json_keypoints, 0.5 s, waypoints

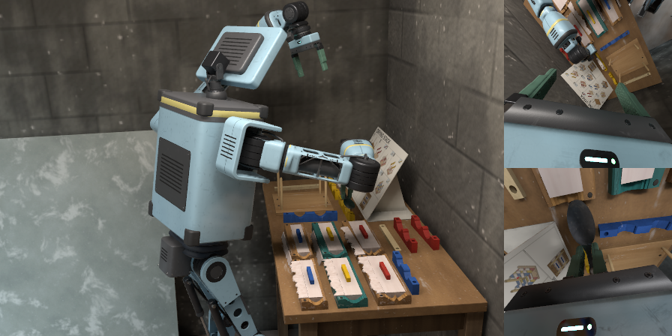R 484 -152 108, 10 21 -97, -90 44 0, 15. L 383 -82 589, 14 -25 -96, -13 96 -26, 110. Base. Camera -819 -1577 877, 50 81 -32, 84 -54 -5
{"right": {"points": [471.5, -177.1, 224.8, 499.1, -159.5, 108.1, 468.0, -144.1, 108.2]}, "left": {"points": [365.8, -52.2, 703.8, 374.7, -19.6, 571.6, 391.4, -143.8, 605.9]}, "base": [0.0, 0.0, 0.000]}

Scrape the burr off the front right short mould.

{"right": {"points": [471.3, -177.2, 224.6, 492.4, -156.2, 107.9, 474.5, -147.3, 108.0]}, "left": {"points": [365.8, -51.9, 704.0, 374.8, -19.3, 571.8, 391.5, -143.6, 606.2]}, "base": [-4.5, 1.6, -0.041]}
